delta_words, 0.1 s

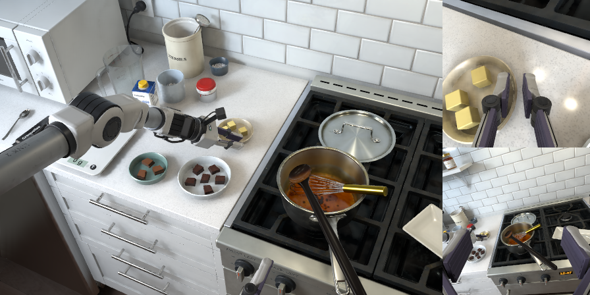R 64 558 321, 37 7 92, 90 22 -38, 96. L -32 1035 1045, 77 60 22, 8 26 -96, 15. Camera 1976, -5 71 70, 100 7 0

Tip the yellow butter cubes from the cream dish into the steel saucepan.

R right 0 tipaway 0 L down 1 tipaway 0
